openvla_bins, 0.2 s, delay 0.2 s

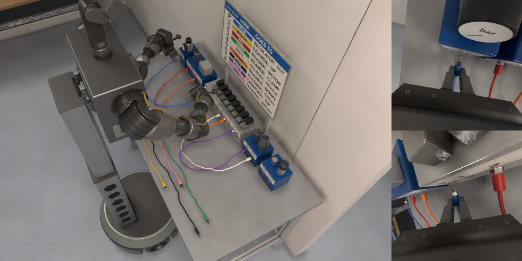R 24 -195 1830, 5 -2 100, 39 92 -1, 14. L -129 -441 2001, 25 48 84, 46 70 -54, 14. Base. Camera 1437, 0 -58 -82

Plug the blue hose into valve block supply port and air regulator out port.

131 126 129 128 128 128 0 131 127 129 128 128 128 0 128 128 128
